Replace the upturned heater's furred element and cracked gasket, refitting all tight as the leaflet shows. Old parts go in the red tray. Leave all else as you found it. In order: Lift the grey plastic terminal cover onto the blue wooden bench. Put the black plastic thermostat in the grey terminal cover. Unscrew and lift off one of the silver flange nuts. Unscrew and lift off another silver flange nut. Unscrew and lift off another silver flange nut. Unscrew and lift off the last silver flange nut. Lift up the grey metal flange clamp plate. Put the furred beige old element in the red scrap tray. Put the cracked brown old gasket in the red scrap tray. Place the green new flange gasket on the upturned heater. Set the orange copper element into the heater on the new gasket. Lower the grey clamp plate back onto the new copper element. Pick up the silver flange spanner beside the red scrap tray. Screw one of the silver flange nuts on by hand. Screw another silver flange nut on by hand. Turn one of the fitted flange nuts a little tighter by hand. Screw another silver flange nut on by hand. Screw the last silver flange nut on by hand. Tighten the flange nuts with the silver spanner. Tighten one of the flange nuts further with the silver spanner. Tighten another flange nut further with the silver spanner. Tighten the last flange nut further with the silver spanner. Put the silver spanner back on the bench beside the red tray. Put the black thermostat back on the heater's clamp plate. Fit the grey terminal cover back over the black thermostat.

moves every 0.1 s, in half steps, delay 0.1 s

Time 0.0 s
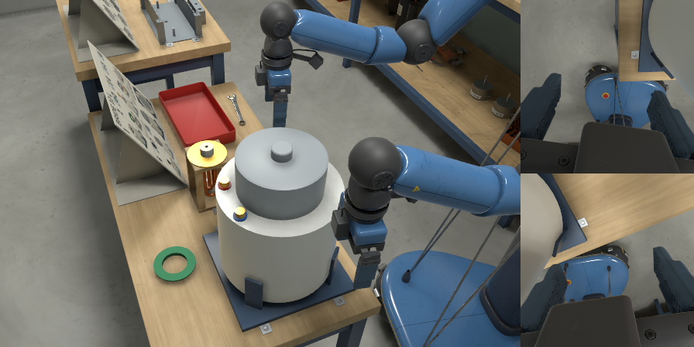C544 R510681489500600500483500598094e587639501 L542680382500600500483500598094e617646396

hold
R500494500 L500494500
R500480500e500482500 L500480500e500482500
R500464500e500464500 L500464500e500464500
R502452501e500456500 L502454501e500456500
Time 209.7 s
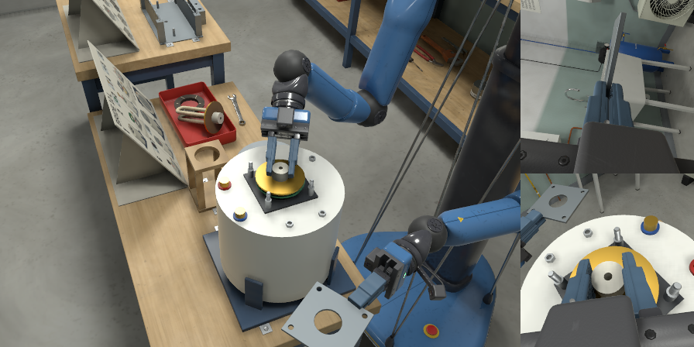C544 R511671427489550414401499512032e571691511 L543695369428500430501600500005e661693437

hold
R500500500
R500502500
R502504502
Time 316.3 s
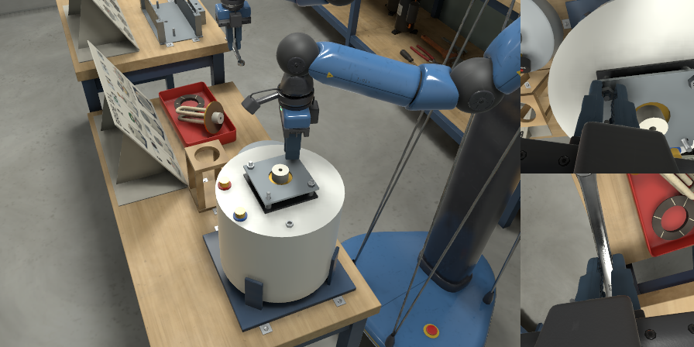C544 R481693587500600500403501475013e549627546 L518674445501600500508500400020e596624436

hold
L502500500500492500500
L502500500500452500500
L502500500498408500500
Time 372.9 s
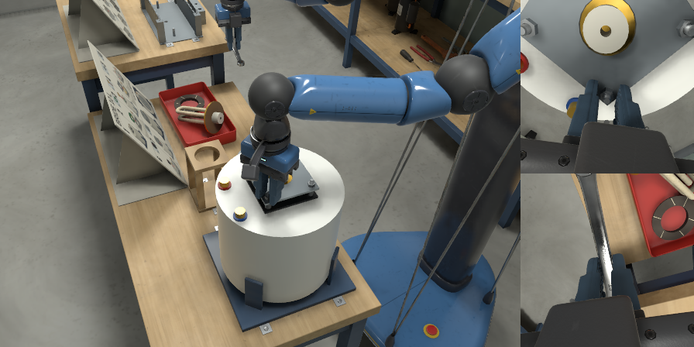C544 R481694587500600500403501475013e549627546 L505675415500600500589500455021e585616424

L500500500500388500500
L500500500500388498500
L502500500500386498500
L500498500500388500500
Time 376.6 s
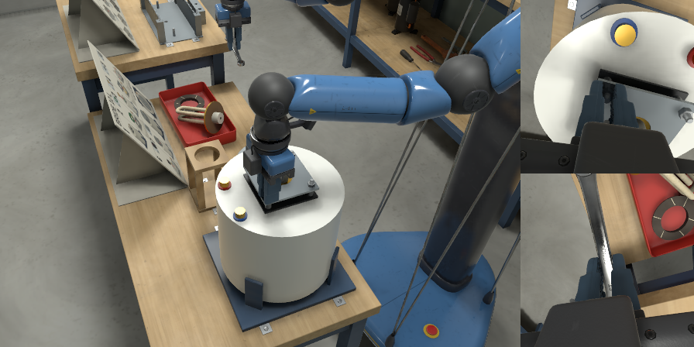C544 R481694587500600500403501475013e549627546 L506675415500600500461500592012e585616424

L500500500500602500500
L500500500500602500500
L500500500500602500500
L500500500500594500500
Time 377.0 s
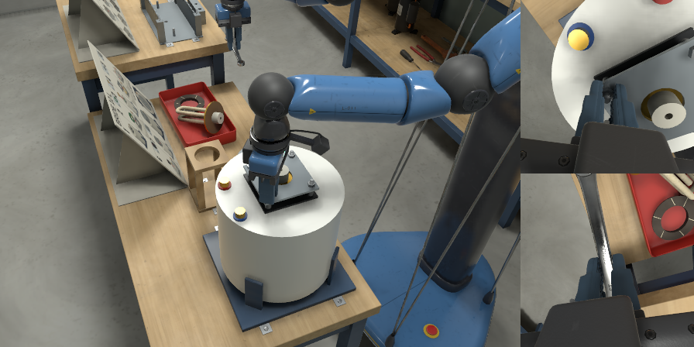C544 R481694587500600500403501475013e549627546 L506675415500600500538500592012e585616424

L500500500500558500500
L500500500500520500500
hold
hold
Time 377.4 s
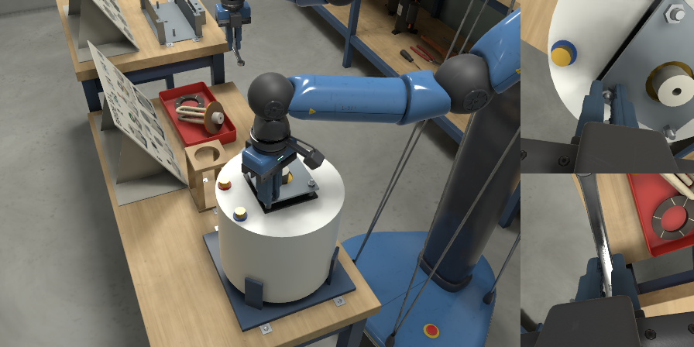C544 R481693587500600500403501475013e549627546 L506675415500600500568500573012e585615424

L500500500500516500500
L500500500500530500500
L500500500500534500500
L500500500500536500500
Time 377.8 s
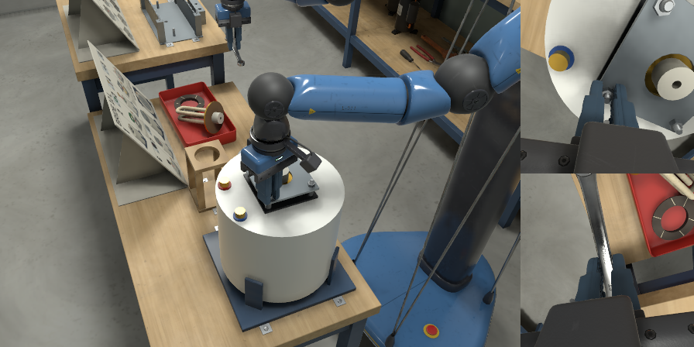C544 R481694587500600500403501475013e549627546 L506675415500600500579500562012e585615424

L500500500500536500500
L500500500500536500500
L500500500500536500500
L500498502500536500500
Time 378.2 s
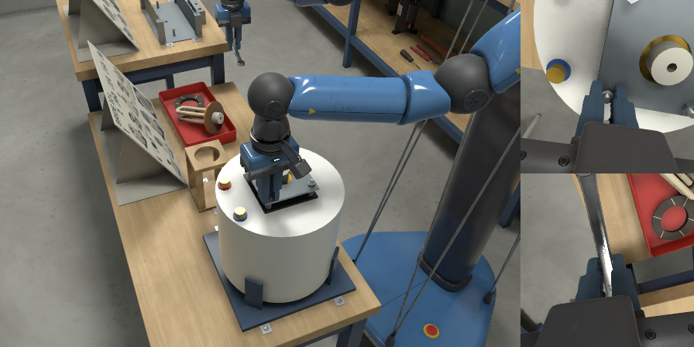C544 R481694587500600500403501475013e549627546 L506675415500600500593500538012e585615424

L500498502500536500500
L500498500500534500500
L500498500500526500500
L500498500500516502500
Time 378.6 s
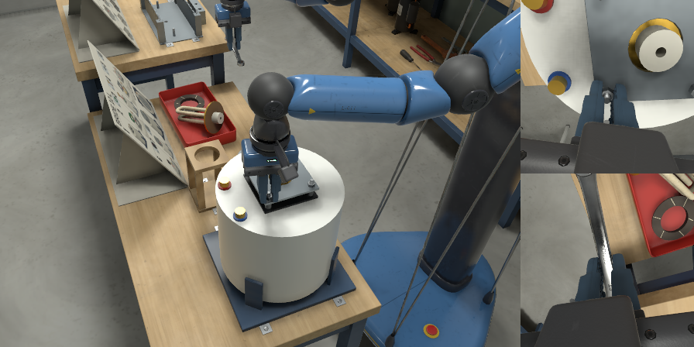C544 R481693587500600500403501475013e549627546 L506675415500600500599500513012e585616424

L500498500500514502500
L500498500500514500500
L500498502500512500500
L500498502500514500500
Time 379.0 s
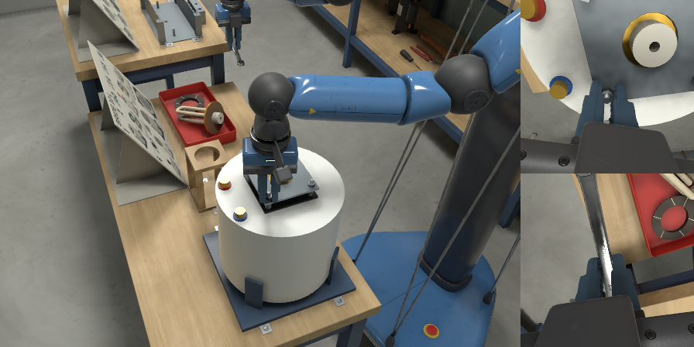C544 R481694587500600500403501475013e549627546 L505675415500600500600500504012e585616424

L500498502500514500500
L500498500500514500500
L500498500502514500500
L500498500502514500500
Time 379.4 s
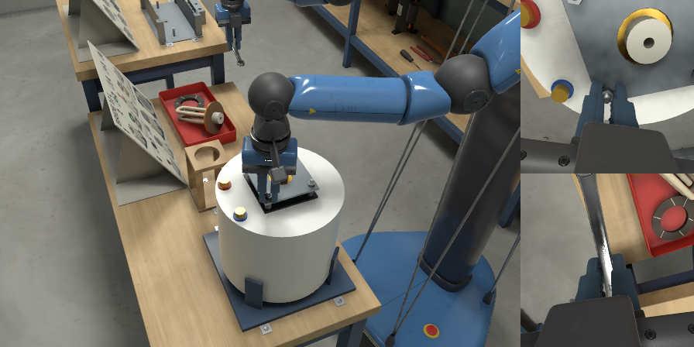C544 R481694587500600500403501475013e549627546 L505675415500600500600500495012e585616424

L500498500500514500500
L500500500500496500500
hold
hold
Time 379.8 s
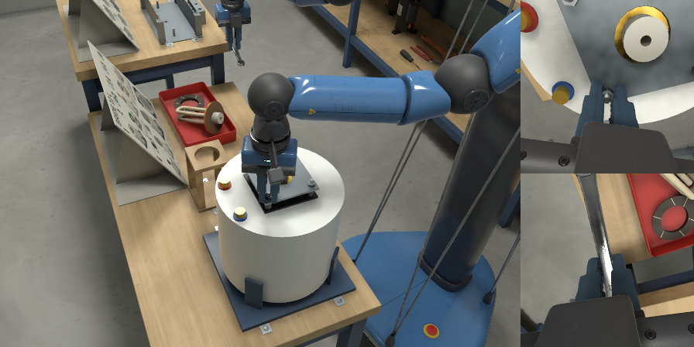C544 R481693587500600500403501475013e549627546 L505675415500600500600500492012e585615424

hold
hold
R517492456500492500500 L500500500500500500510
R534486411500484500500 L500496500500500500509
R544484391500480500500 L502482498
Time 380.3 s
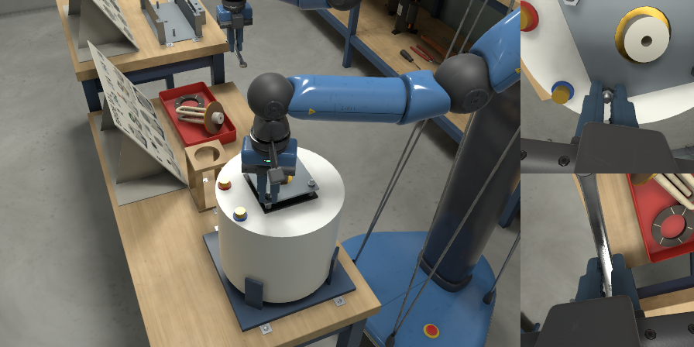C544 R483693581500600501404500470013e552628544 L505675415500600500600500492012e585615424

R546482387498480500500 L506466496500496502518
R547482385498480500500 L524466481500478504500
R547482385498480498500 L541474465498456508500
R545482385498480498500 L559478447500434514500
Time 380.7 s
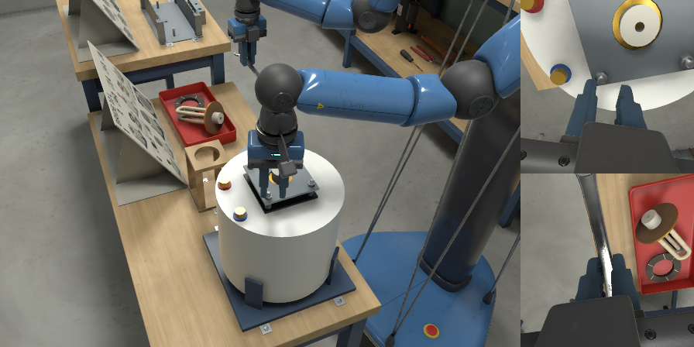C544 R493689556500600501410500456013e567636531 L509669412498600500600502505030e587618423

R545482385500478500500 L575478432502416518500
R547482383500478500500 L580478426504410518500
R547482383498480500500 L580478424508410520500
R545482385498480498500 L580478426512410520500
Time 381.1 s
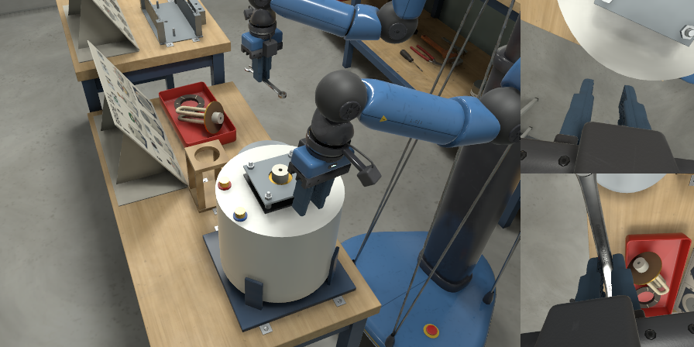C544 R503685530500600501418501442013e580639524 L525663397485599497577514563030e605629420

R544482387498478498500 L580476426514412520500
R544482387498478500500 L578476428516414522500
R544482385498480500500 L578478428518414522500
R545482385498480498500 L573478432520422522500
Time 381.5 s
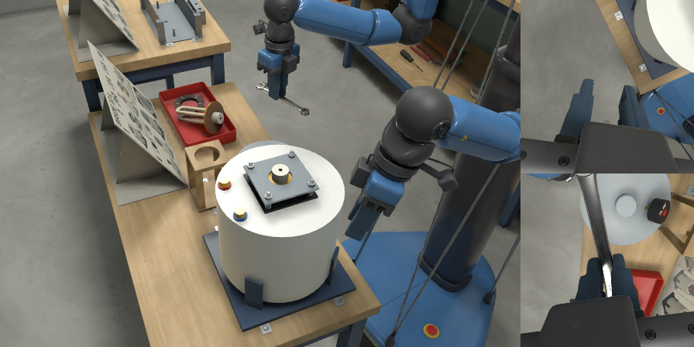C544 R513681505500600501428501430013e588639523 L543658381471595494517512598030e622635419

R545482385498480498500 L561480443518434518500
R545482383496480500500 L537490467512462510500
R543482383496478502500 L512498490504488504500
R541482385496478502500
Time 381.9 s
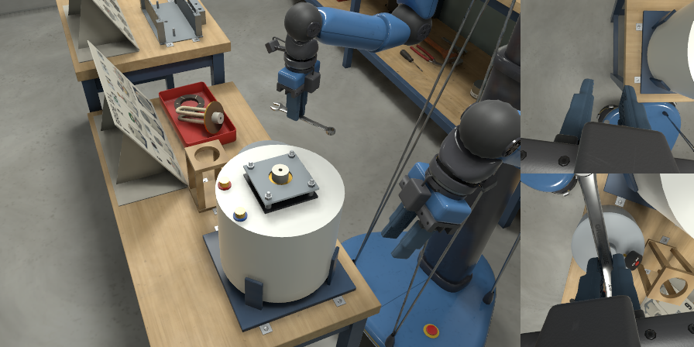C544 R523677479499600500440500420013e588639522 L554655371463593492477500597030e631637420

R543482385496480500500
R545482385496480500500
R545480383496478500500
R545480383496478500500
